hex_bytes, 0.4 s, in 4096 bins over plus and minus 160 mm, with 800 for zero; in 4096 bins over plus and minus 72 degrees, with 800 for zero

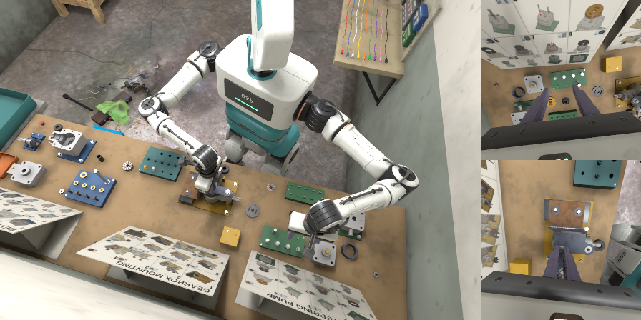R -93 978 393, 0 100 0, 34 0 94, 11. L 215 878 183, 0 100 0, -96 0 27, 60. Base. Camera 1090, 2 88 47, 100 -2 0

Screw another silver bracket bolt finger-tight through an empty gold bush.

7FB8058017FF800808CC3800800800800800800880800800800
